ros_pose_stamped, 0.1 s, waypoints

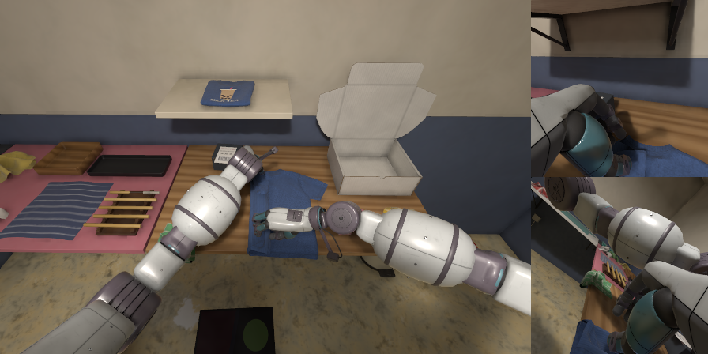R 589 -4 867, 25 42 -87, 11 88 46, 27, tips 21 34 153, 30 81 154, 5 82 154. L 889 27 877, 35 -35 -87, -84 -53 -12, 27, tips 21 -34 153, 30 -82 155, 6 -81 154. Base. Head 0 43. Camera 164 -1 1505, 73 0 -68, 0 -100 0
right_pose: {position: {x: 0.5892, y: -0.0042, z: 0.8670}, orientation: {x: 0.084, y: 0.964, z: 0.228, w: 0.109}}
right_gripper: {position: 0.0265}
right_thumb: {thumb_x: 0.0212, thumb_y: 0.0343, thumb_z: 0.1530}
right_index: {index_x: 0.0300, index_y: 0.0808, index_z: 0.1545}
right_middle: {middle_x: 0.0055, middle_y: 0.0817, middle_z: 0.1544}
left_pose: {position: {x: 0.8888, y: 0.0274, z: 0.8774}, orientation: {x: 0.838, y: -0.481, z: 0.246, w: 0.068}}
left_gripper: {position: 0.0269}
left_thumb: {thumb_x: 0.0212, thumb_y: -0.0342, thumb_z: 0.1529}
left_index: {index_x: 0.0295, index_y: -0.0816, index_z: 0.1549}
left_middle: {middle_x: 0.0057, middle_y: -0.0813, middle_z: 0.1543}
base: {forward: 0.0000, left: 0.0000, turn_left: 0.000}
head: {pan: -0.001, tilt: 0.752}

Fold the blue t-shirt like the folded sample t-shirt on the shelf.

right_pose: {position: {x: 0.5891, y: -0.0050, z: 0.8706}, orientation: {x: 0.083, y: 0.965, z: 0.223, w: 0.108}}
right_gripper: {position: 0.0269}
right_thumb: {thumb_x: 0.0212, thumb_y: 0.0342, thumb_z: 0.1530}
right_index: {index_x: 0.0300, index_y: 0.0807, index_z: 0.1545}
right_middle: {middle_x: 0.0055, middle_y: 0.0818, middle_z: 0.1543}
left_pose: {position: {x: 0.8875, y: 0.0293, z: 0.8811}, orientation: {x: 0.836, y: -0.485, z: 0.247, w: 0.069}}
left_gripper: {position: 0.0270}
left_thumb: {thumb_x: 0.0221, thumb_y: -0.0336, thumb_z: 0.1524}
left_index: {index_x: 0.0296, index_y: -0.0820, index_z: 0.1541}
left_middle: {middle_x: 0.0057, middle_y: -0.0814, middle_z: 0.1543}
base: {forward: 0.0004, left: 0.0000, turn_left: 0.000}
head: {pan: -0.003, tilt: 0.752}
